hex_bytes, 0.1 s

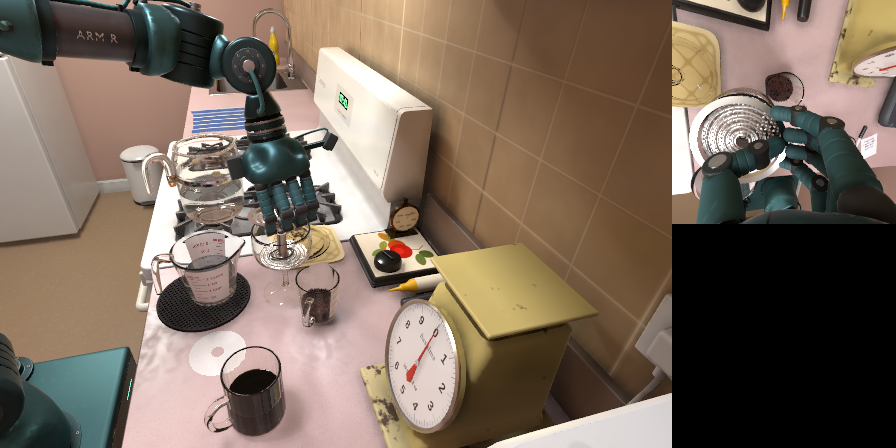R -74 359 549, 18 97 -17, 40 -23 -89, 0, tips 0 -9 127, 35 -6 137, 12 7 129, -12 9 130, -35 -6 137. Camera 1460, 0 54 84, 100 0 0

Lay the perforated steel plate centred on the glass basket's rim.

7FB7F6827800800800FFF800800800800800800800800800800800800800800800
